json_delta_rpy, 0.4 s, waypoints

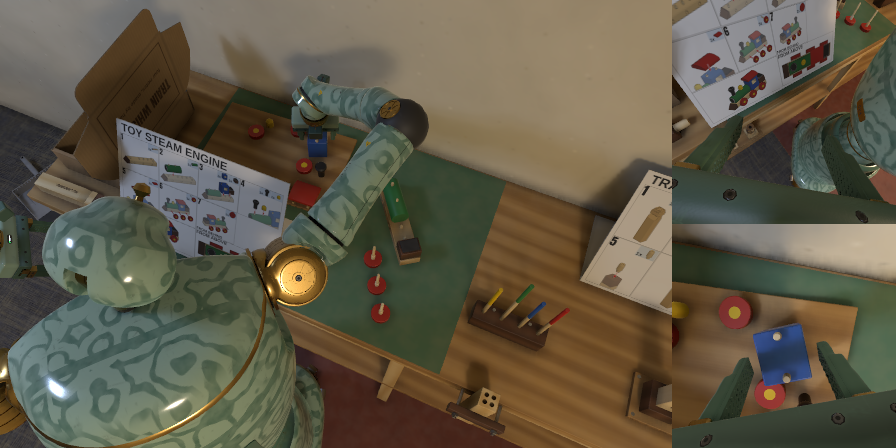R 525 -456 78, 23 -10 -97, -40 -91 -1, 68. L 369 143 218, -5 -71 -70, -100 7 0, 84. Base. Camera -233 -185 1131, 42 -18 -89, -41 -91 -1

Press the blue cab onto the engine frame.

{"right": {"position": {"x": 8.0, "y": -3.6, "z": -40.2}, "rotation": {"roll": 0.4, "pitch": -0.2, "yaw": 0.0}}, "left": {"position": {"x": 0.1, "y": 0.0, "z": 0.0}}}
